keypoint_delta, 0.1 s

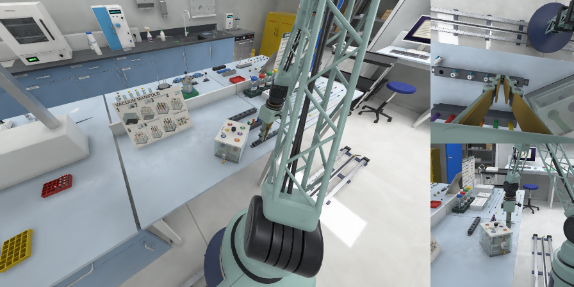R 316 678 672, 0 100 0, -83 0 -55, 11. Base. Head -33 48. Camera 727, 0 74 67, 100 0 0

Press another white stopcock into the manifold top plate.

R500489500491500494509500506
